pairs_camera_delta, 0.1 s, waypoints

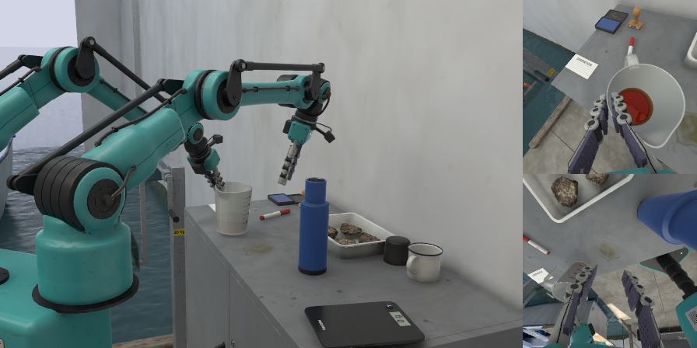R 70 4 1504, -29 91 30, -28 21 -93, 50. L -138 39 1710, 27 63 73, 89 12 -44, 6. Camera 590, 2 -97 -23

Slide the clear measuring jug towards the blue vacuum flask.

R: position x=+0 y=+1 z=+0 | L: position x=+22 y=+2 z=-17 rotation rx=-0.2 ry=+17.2 rz=+3.8 grip=-6
